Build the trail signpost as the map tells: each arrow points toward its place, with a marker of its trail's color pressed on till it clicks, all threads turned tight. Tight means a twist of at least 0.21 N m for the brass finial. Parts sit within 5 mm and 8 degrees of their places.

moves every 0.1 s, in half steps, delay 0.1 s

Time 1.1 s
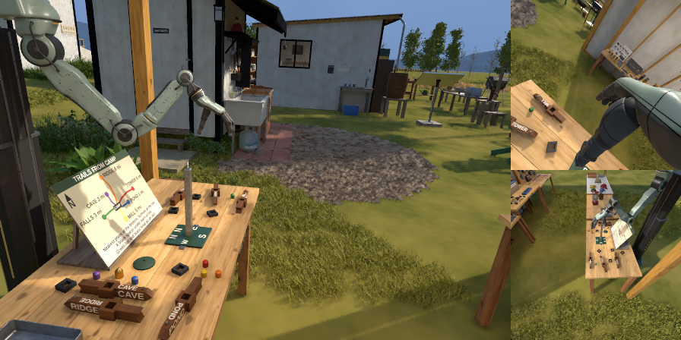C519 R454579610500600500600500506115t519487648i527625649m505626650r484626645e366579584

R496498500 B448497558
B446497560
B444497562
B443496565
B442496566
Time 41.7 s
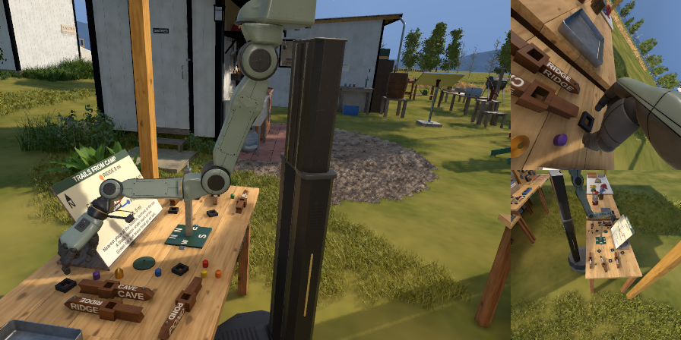C519 R361664471472596509461497408036t520518648i519594650m508552589r487549579e470598509

R465500492502496509500
R479500495501498506500
R490500498
hold
R500500500
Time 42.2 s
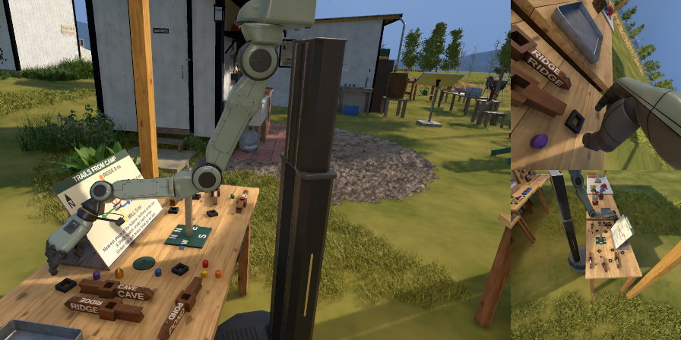C519 R353664469467594509463496407036t520518648i519594649m508552589r487549579e463595507

hold
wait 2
R499516498
R497532495
R496544493
R496550491t500502500i500499500
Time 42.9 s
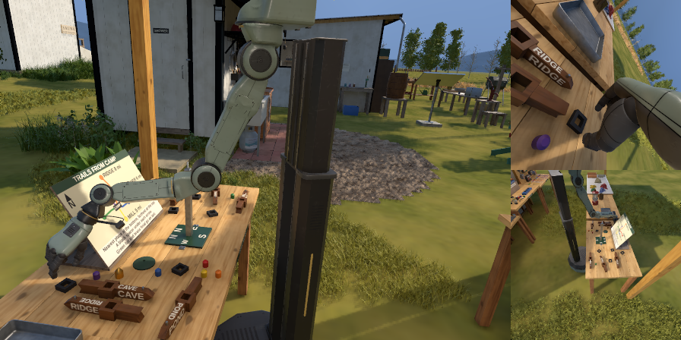C519 R353667469467594509463496407036t520518648i519594649m508552589r487549579e461594507

R499546494502500500500t500505500i500495500
R499538498
R500528498t500504500
R500518498t500504500i500496500
R500508500
